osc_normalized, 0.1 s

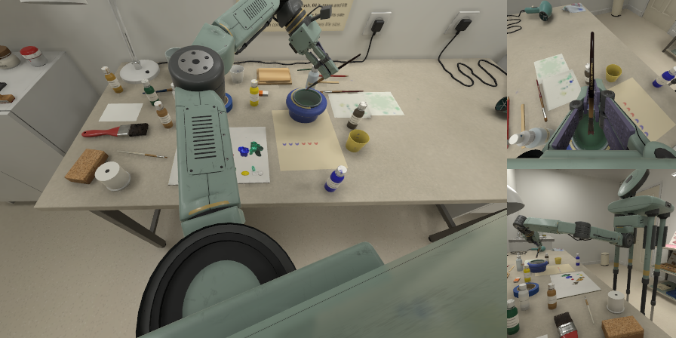R 689 -440 188, -56 -54 -63, -70 71 1, 8. Base. Head -20 57. Camera 222 -24 534, 51 -19 -84, -34 -94 0

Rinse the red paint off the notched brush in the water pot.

[0.000, 0.000, 0.000, 0.000, 0.000, 0.000, 1.00, 0.000, 0.000, 0.000, 0.000, 0.000]
